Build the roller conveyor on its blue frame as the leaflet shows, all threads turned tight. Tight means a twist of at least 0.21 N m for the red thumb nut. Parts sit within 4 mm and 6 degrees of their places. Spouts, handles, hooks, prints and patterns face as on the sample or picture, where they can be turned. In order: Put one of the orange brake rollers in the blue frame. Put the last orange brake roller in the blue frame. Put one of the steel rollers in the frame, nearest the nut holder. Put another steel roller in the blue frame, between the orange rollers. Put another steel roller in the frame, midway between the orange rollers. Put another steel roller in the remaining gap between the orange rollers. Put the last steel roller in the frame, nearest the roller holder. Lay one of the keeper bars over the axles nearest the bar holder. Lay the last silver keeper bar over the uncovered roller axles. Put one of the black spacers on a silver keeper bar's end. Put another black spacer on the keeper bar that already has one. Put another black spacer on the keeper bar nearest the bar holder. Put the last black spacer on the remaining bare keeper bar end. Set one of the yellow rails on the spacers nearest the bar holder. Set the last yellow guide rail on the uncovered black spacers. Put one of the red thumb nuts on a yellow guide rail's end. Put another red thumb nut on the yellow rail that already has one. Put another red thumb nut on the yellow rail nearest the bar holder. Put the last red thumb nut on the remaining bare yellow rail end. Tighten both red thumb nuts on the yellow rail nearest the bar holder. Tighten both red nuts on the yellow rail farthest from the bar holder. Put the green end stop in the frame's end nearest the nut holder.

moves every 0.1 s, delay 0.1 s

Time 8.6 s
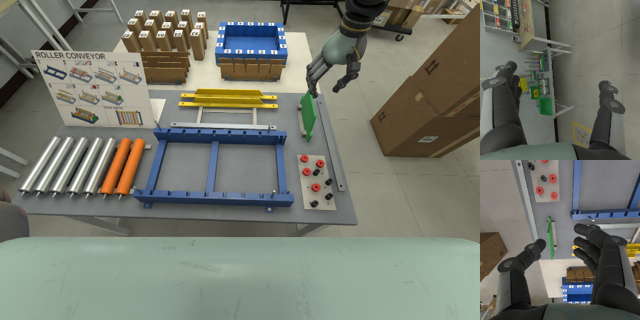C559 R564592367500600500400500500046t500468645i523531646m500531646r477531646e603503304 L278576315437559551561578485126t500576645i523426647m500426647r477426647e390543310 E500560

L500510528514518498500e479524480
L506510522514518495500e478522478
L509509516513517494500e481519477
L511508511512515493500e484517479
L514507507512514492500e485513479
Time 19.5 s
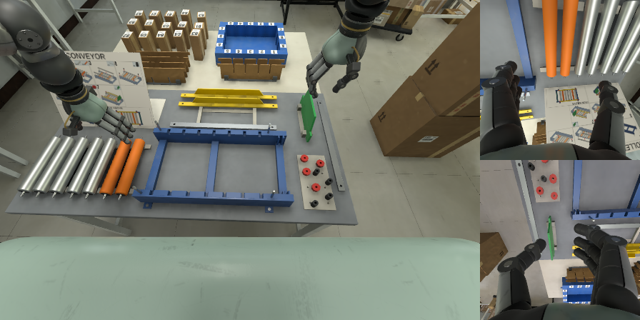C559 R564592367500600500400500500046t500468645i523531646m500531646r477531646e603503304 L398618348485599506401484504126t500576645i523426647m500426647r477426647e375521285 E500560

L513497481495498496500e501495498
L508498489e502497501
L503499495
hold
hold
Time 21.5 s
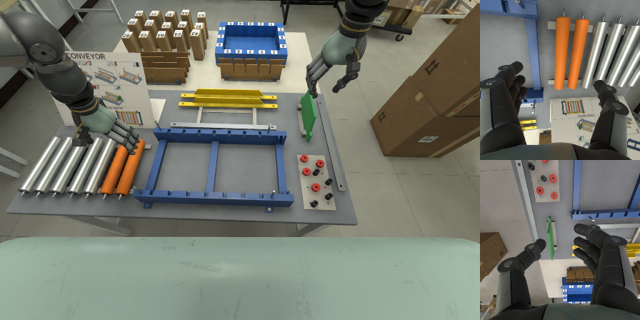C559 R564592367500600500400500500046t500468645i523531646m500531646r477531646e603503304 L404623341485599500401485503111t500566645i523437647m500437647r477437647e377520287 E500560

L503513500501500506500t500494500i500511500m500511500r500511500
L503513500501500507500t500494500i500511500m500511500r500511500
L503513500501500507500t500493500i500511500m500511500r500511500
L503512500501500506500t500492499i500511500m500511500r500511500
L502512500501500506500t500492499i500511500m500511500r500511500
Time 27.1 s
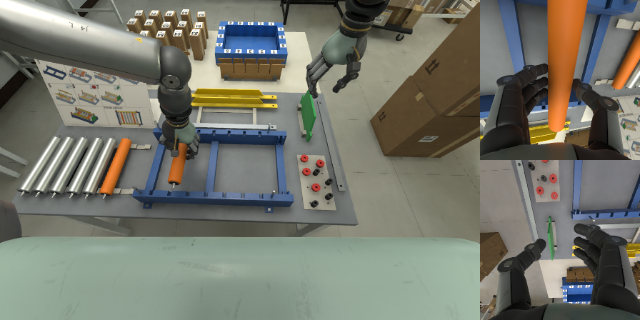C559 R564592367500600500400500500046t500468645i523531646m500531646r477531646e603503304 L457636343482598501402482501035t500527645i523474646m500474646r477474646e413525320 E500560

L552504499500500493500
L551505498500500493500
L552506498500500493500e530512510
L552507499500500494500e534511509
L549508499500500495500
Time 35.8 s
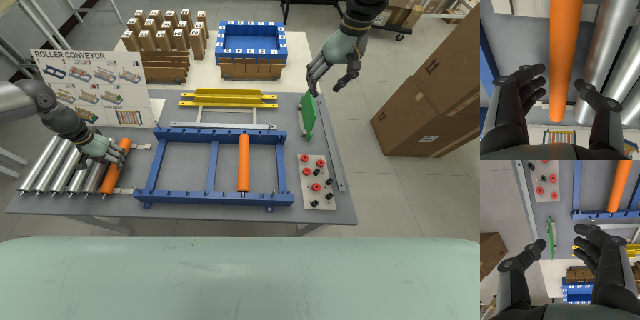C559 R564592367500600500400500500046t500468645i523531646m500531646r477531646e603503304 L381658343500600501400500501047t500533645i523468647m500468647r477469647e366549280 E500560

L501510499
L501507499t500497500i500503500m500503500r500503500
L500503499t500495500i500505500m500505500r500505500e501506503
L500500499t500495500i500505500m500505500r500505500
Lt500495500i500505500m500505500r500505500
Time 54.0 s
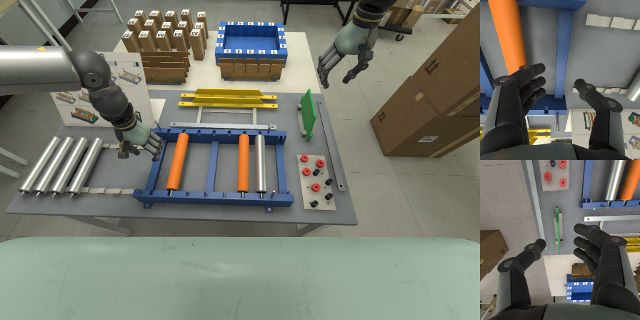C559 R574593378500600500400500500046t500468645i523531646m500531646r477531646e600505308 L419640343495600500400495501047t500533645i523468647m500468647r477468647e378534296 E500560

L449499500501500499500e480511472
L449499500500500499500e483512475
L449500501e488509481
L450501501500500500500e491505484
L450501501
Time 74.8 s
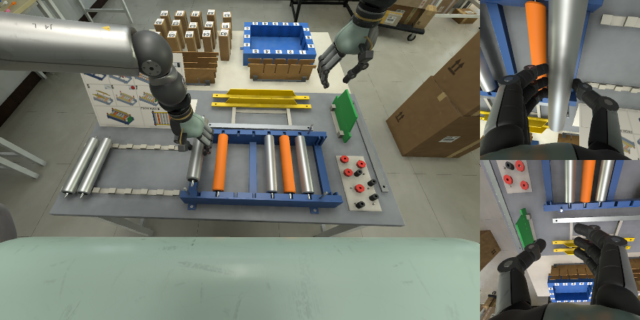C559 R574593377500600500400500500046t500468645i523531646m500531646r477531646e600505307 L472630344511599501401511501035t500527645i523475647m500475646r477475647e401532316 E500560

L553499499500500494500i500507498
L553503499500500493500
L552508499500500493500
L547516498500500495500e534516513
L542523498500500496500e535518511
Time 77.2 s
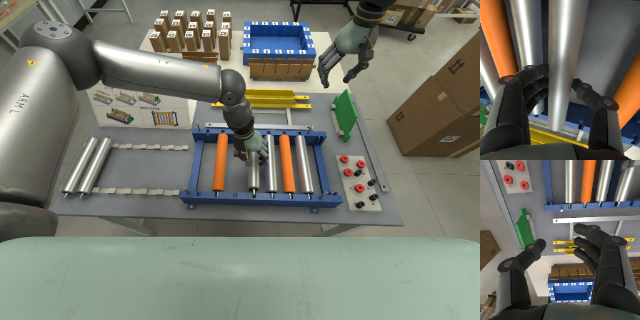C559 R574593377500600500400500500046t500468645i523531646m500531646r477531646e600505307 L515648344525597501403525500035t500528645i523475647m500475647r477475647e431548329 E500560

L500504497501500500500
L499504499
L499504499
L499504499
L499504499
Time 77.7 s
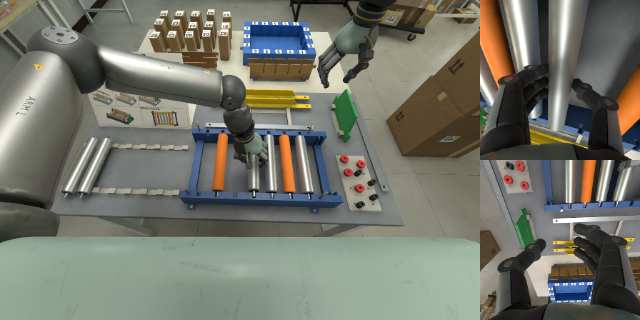C559 R574593377500600500400500500046t500468645i523531646m500531646r477531646e600505307 L516651343524597502403524500035t500528645i523475647m500475647r477475647e432550329 E500560

L499504499
L499503498
L499503498
hold
hold
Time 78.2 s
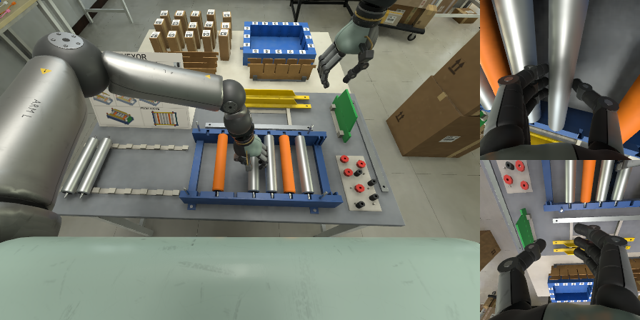C559 R574593377500600500400500500046t500468645i523531646m500531646r477531646e600505307 L516654343524597502403524500035t500528645i523475647m500475647r477475647e432552329 E500560

L499499499t500490497i500505499m500504499r500505498
L499500499t500495499i500502500m500502500r500502500
Lt500501500i500499500m500499500r500499500
L499499499
L499498499t500501500m500499500r500499500
L499497499t500501500i500499500m500499500r500499500
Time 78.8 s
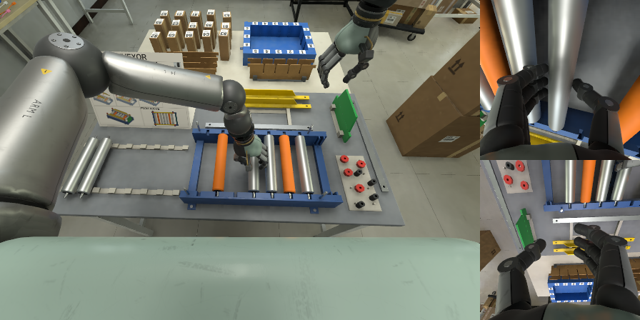C559 R574593377500600500400500500046t500468645i523531646m500531646r477531646e600505307 L516654343524597502403524500038t500529645i523473647m500473647r477473647e432552329 E500560

L499491499t500502500i500498500m500498500r500498500
L499485499t500504500i500496500m500496500r500496500e498489501
L495482499e496486499
L488481499t500501500i500499500m500499500r500499500
L473483500500500503500t500502500i500498500m500498500r500498500
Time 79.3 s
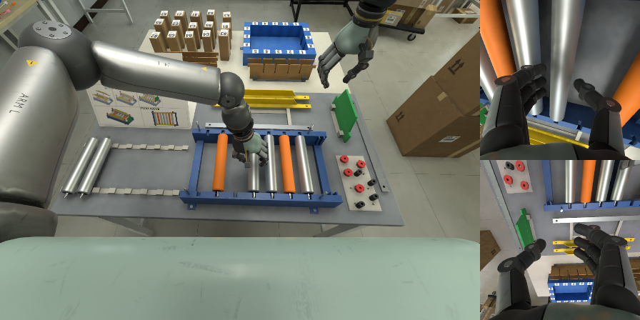C559 R574593377500600500400500500046t500468645i523531646m500531646r477531646e600505307 L514648343524597502403524500045t500532645i523470647m500470647r477470647e431548329 E500560

L458487500500500505500
L450491500500500507500
L448494499500500508500e475487492
L447496500500500507500e474488490
L447497500500500506500e472491488
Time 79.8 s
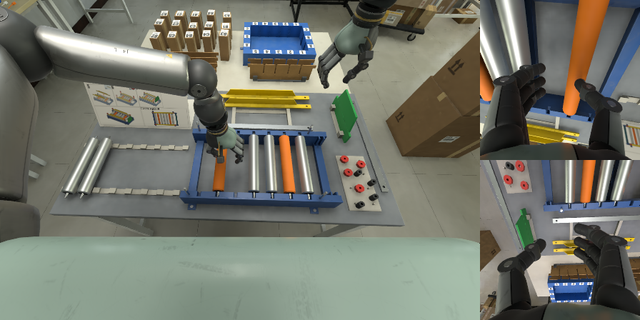C559 R574593377500600500400500500046t500468645i523531646m500531646r477531646e600506307 L490643343514599502401514500047t500534645i523469647m500468647r477468647e417542325 E500560

L446498499499500507500e472493487
L447497500500500507500e473494486
L446498499500500508500e476494486
L448498500500500508500e480493487
L448499500500500509500e482494488
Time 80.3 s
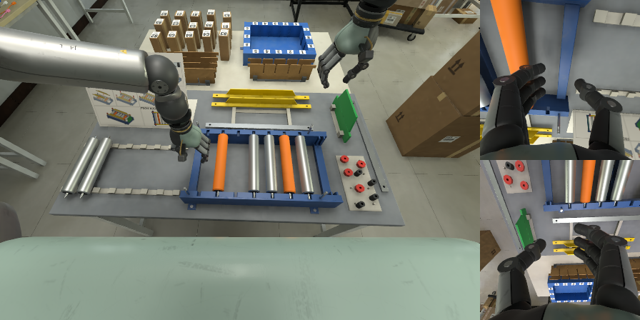C559 R574593377500600500400500500046t500468645i523531646m500531646r477531646e600505307 L460642343501600502400501500048t500534645i523469647m500468647r477468647e401536317 E500560

L448499500500500509500e484495488
L447499500500500510500
L448498500500500509500
L447498500500500509500
L448499500501500509500
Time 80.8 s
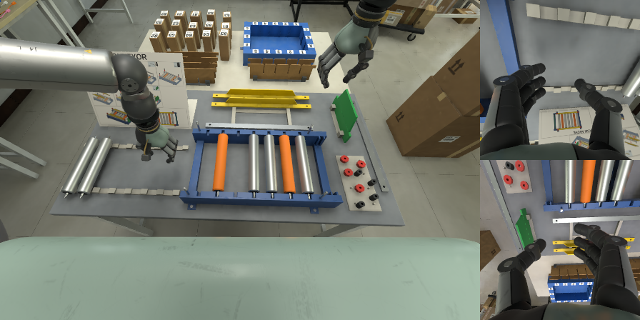C559 R574593378500600500400500500046t500468645i523531646m500531646r477531646e600505307 L431641344484599502401484500048t500534645i523468647m500468647r477468647e390534309 E500560

L447499499501500509500e488498488
L448499500500500508500
L448499500500500507500
L449501500500500507500
L448502500501500508500
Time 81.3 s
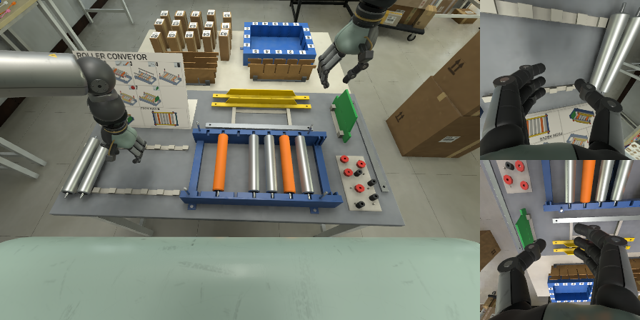C559 R574593378500600500400500500046t500468645i523531646m500531646r477531646e600505308 L401642344470595502405470500048t500534645i523468647m500468647r477468647e381534300 E500560

L448504500501500508500e490504489
L450507500500500507500e493504492
L453511500500500507500e492511492
L463516500501501505500e491519492
L476518500e493522495
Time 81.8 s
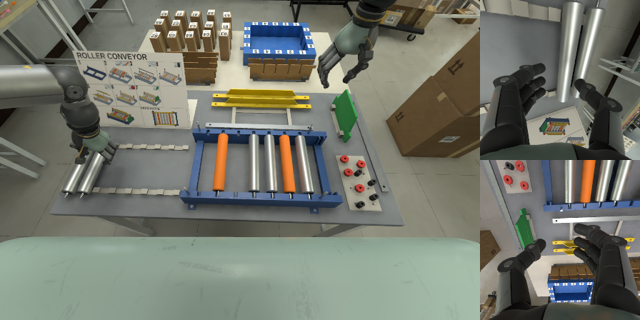C559 R574593378500600500400500500046t500468645i523531646m500531646r477531646e600505308 L373646344457590502410457500048t500534645i523468647m500468647r477468647e374537292 E500560

L487514500501500501500e497517499
L495509499
L500504499
hold
hold
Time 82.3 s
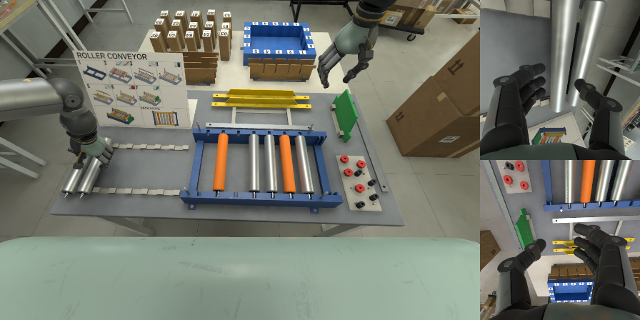C559 R574593378500600500400500500046t500468645i523531646m500531646r477531646e600505308 L367653344456590502410456500048t500534645i523468647m500468647r477468647e372544290 E500560

hold
hold
L501498499
L502498499
hold
L502499499
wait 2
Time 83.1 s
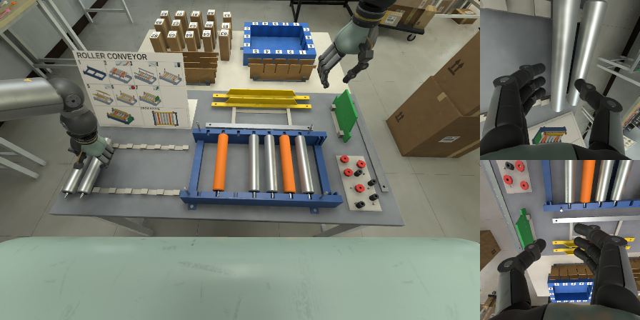C559 R574593378500600500400500500046t500468645i523531646m500531646r477531646e600505308 L368652344456590503410456500048t500534645i523468647m500468647r477468647e372544290 E500560

L499502499
L496507498500500501500e501508503
L493512498e500513502
L492515498e500512502
L493515499500500500500e500513501
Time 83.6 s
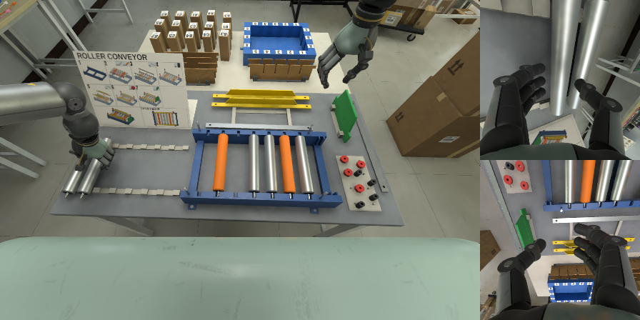C559 R574593378500600500400500500046t500468645i523531646m500531646r477531646e600505308 L366656344455589502411455500048t500534645i523468647m500468647r477468647e372547290 E500560

Re498500502 L494513499e500514500
L495511498e500511500
L496507499t500498500i500503500m500502500r500503500
L497503500t500494500i500506500m500506500r500506500
hold
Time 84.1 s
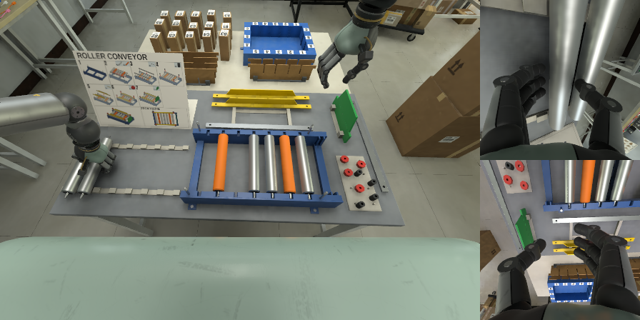C559 R574593378500600500400500500046t500468645i523531646m500531646r477531646e600505308 L362663344455589502411455500047t500534645i523469647m500468647r477469647e371553290 E500560

Lt500494500i500506500m500506500r500506500
L501499499t500499499i500501499m500501499r500501499
Lt500495498i500503499m500503499r500503499
Lt500489496i500506498m500505498r500505498
L500498499t500484495i500509498m500508498r500509498
L501493499t500483495i500510498m500509498r500510498
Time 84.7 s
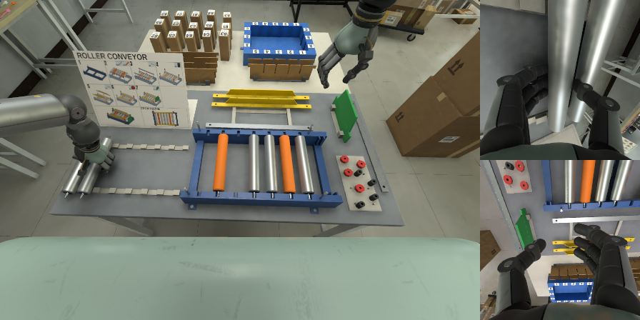C559 R574593378500600500400500500046t500468645i523531646m500531646r477531646e600505308 L362664344455589502411455500035t500527644i523474647m500474646r477474646e371553290 E500560

L502487499t500483495m500510498
L506476499i500510497
L512468499500500500500t500485495
L526466499500500499500t500486496m500509498
L539469499500500497500
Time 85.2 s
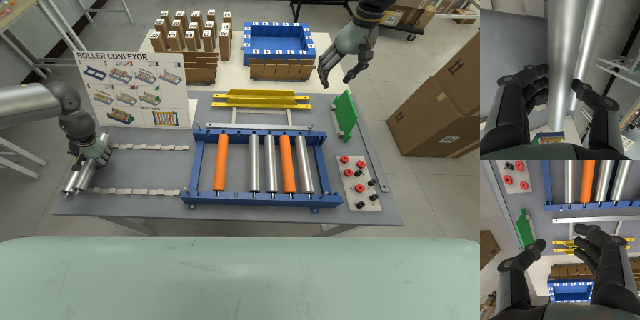C559 R574593378500600500400500500046t500468645i523531646m500531646r477531646e601505308 L366653344456590502410456500034t500527644i523474646m500474647r477474647e370550287 E500560

L547474499499500495500i500509498m500508498r500509498e510483514
L549479499499500494500t500486496i500508498r500508498e514482519
L551483498500500495500e516482520
L552486497500499495500t500487496e518482521
L551488498499499494500e522481523
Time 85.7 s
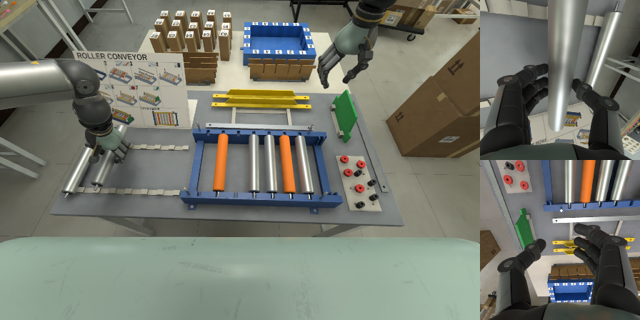C559 R574593378500600500400500500046t500468645i523531646m500531646r477531646e600505308 L392642344464593502407464500035t500527644i523475646m500474647r477474647e375541293 E500560

L552489498499500494500e524481523
L552490498500500494500e523487521
L551490498500500494500e520492518
L551491499500500493500e523488518
L551491498499500493500e523488517
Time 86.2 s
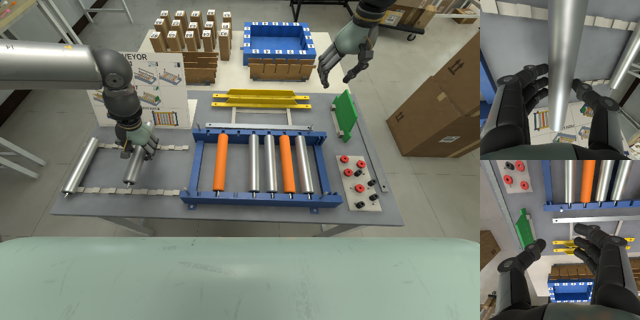C559 R574593377500600500400500500046t500468645i523531646m500531646r477531646e600505307 L421637344475597502403475500035t500527644i523475646m500474647r477475647e386533304 E500560

L552490498499500493500e524492517
L551491499500500492500e522497515
L551491499500500492500e521498514
L552491498500500493500e523499515
L552492498500500493500e525500515
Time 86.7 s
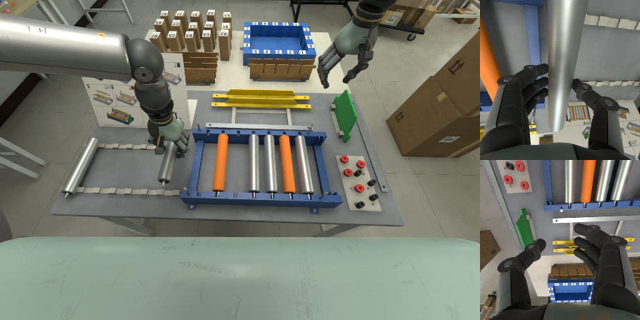C559 R574593377500600500400500500046t500468645i523531646m500531646r477531646e600505307 L449633344489599501401489501035t500527644i523475646m500475647r477475647e398529313 E500560

L551493499500500494500e527501515
L551494499500500494500e527502514
L553496499500500493500e529505514
L551501499500500493500e528507513
L549505499500500493500e527509512
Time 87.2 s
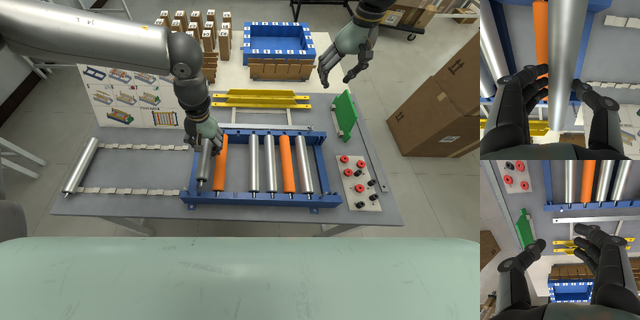C559 R574593377500600500400500500046t500468645i523531646m500531646r477531646e600505307 L478631344501600501400501501035t500527644i523475646m500475647r477475647e413529321 E500560

L547514498500500494500e532516513
L542521499501500496500e531519512
L528527499e527520509
L515528499
L506522499
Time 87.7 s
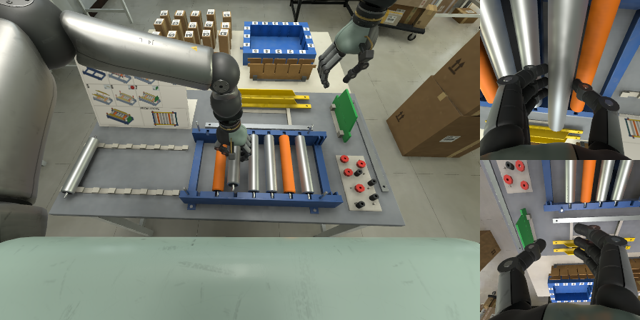C559 R574593377500600500400500500046t500468645i523531646m500531646r477531646e599505307 L500642344508600501400508500035t500527644i523475646m500475647r477475647e428537327 E500560

L500513499
hold
L499500499
hold
hold
hold
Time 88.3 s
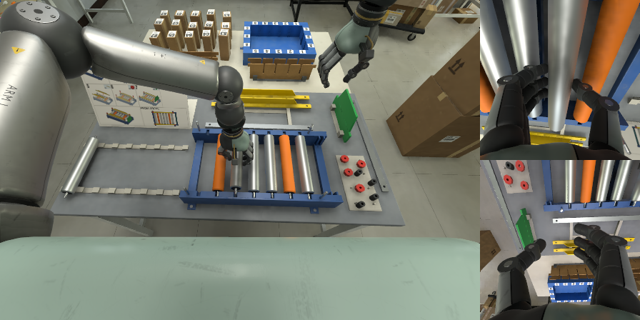C559 R574592377500600500400500500046t500468645i523531646m500531646r477531646e600505307 L501648344508600501400508500035t500527644i523475646m500475647r477475647e431542328 E500560

hold
L498498499
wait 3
L499499498
L499501497
L499503497501500500500
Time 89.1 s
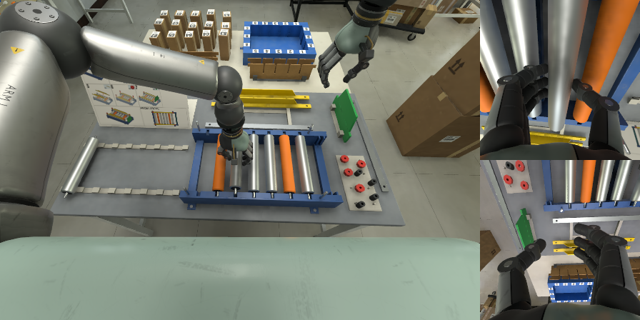C559 R574592377500600500400500500046t500468645i523531646m500531646r477531646e600505307 L501648344508600501400508500035t500527644i523475646m500475647r477475647e431542328 E500560

L499504498
L499504499
L499504499
L499504499
L499504499
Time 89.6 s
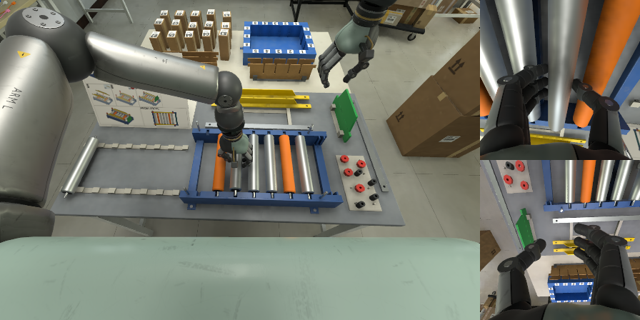C559 R574592377500600500400500500046t500468645i523531646m500531646r477531646e600505307 L501651343508600502400508501035t500527644i523475646m500475647r477475647e431544329 E500560

L499503499
L499503499
L499504499
L499503498
hold
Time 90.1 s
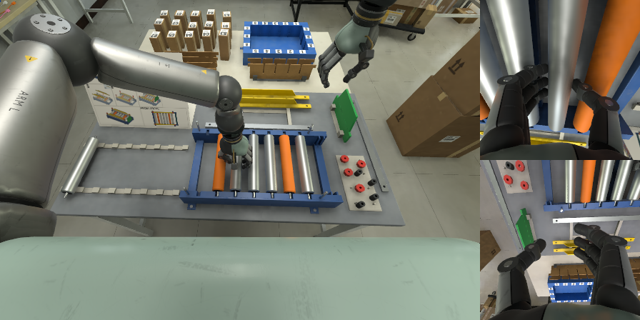C559 R574592377500600500400500500046t500468645i523531646m500531646r477531646e600505307 L500654343508600502400508500035t500527644i523475646m500475647r477475647e432546329 E500560

hold
Lt500488497i500507498m500507498
L500500499t500495499i500503499m500503499r500503499
L500499499t500501500i500499500m500499500r500499500
L499498499
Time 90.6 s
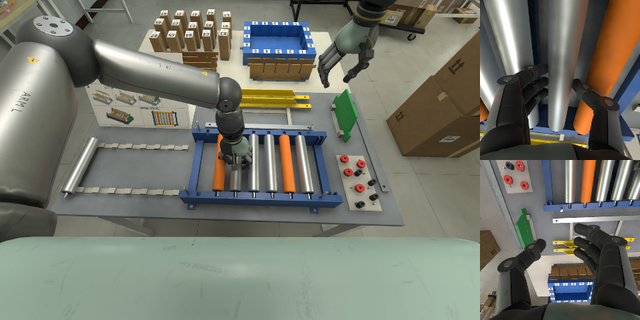C559 R574592377500600500400500500046t500468645i523531646m500531646r477531646e600505307 L501654343508600502400508500036t500528645i523474646m500474646r477474647e432547329 E500560

Li500499500m500499500r500499500
L499497499t500501500i500499500m500499500r500499500
L499491499t500502500i500498500m500498500r500498500
L499485499t500503500i500497500m500497500r500497500
L493479499r500497500
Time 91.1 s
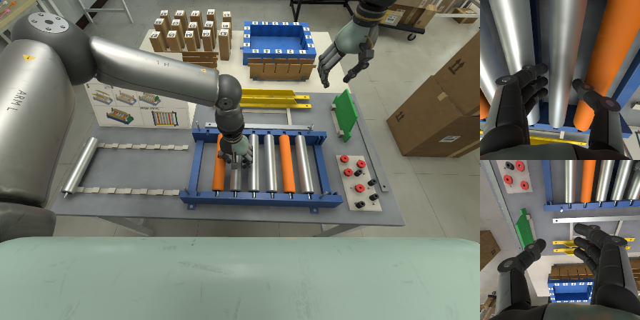C559 R574592377500600500400500500046t500468645i523531646m500531646r477531646e600505307 L501651343508600502400508501040t500530645i523472647m500472647r477472647e431545329 E500560

L485475499t500501500e485483496
L471477499t500502500i500497500m500497500r500497500e472480492
L456483499t500502500m500498500
L448489499499500501500
L446493500
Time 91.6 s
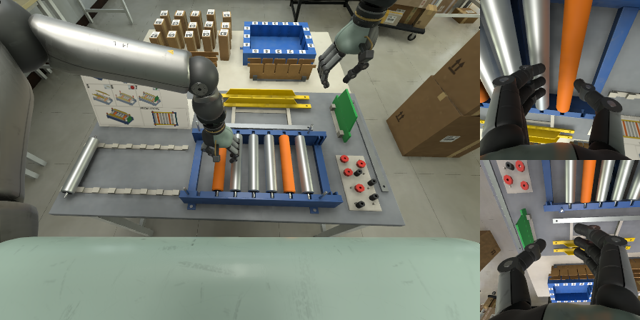C559 R574593377500600500400500500046t500468645i523531646m500531646r477531646e600505307 L486641343508600502400508501046t500532645i523468647m500469647r477468647e419537325 E500560

L446497500
L446498499500500501500e459496478
L447499499e464496477
L448500500500500501500e466499476
L447501499e467502474
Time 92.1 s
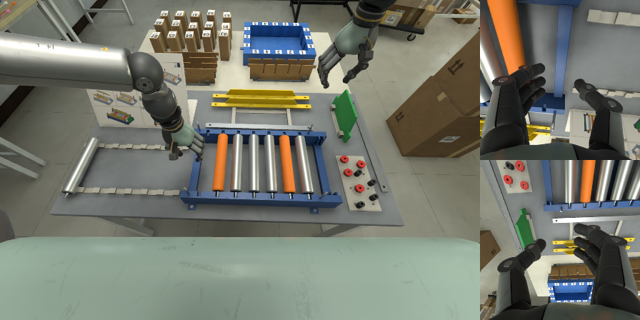C559 R574593377500600500400500500046t500468645i523531646m500531646r477531646e600505307 L456640343506600502400506501047t500533645i523468647m500468647r477468647e395535313 E500560

L447500500500500501500e469502473
L446500500500500502500e472502473
L447500500e476503474
L448501500e479504475
L448501500500500501500e480509475
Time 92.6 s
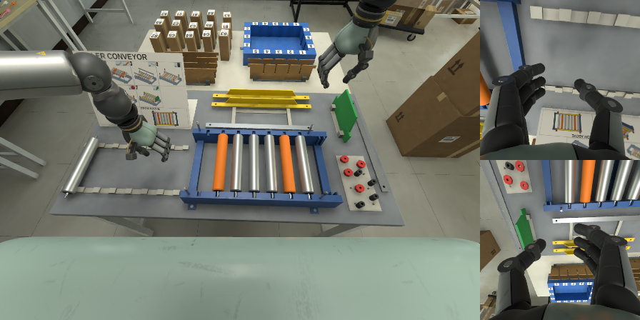C559 R574593378500600500400500500046t500468645i523531646m500531646r477531646e600505308 L426641344504600502400504501047t500533645i523468647m500468647r477468647e378536297 E500560

L448501500500500502500e481512475
L448500500
L448500500
L448500500500500502500
L448501501
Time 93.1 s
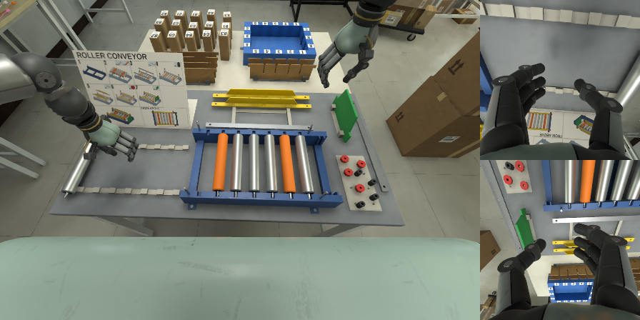C559 R574592378500600500400500500046t500468645i523531646m500531646r477531646e600505308 L397641344502600501400502501047t500533645i523468647m500468647r477468647e368541282 E500560

L448501501
L448501500e497500493
L447502500500500501500e498501496
L448503501e498507498
L449506500500500502500
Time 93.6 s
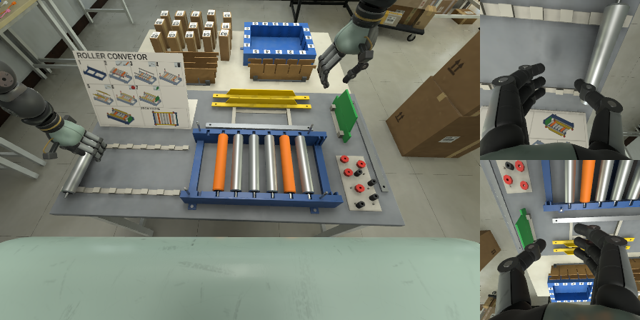C559 R574593378500600500400500500046t500468645i523531646m500531646r477531646e600505308 L367643344501600501400501501047t500533645i523468647m500468647r477468647e364543275 E500560

L454509501
L462511501
L478512500
L492511499
L499505499
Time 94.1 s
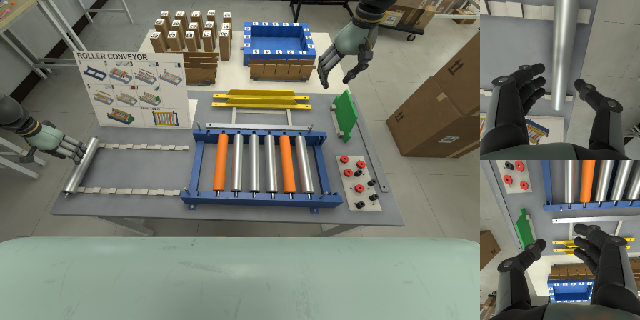C559 R574593378500600500400500500046t500468645i523531646m500531646r477531646e601505308 L347650344500600501400500501047t500533645i523468647m500468647r477468647e365547278 E500560

hold
hold
L501499499
hold
hold
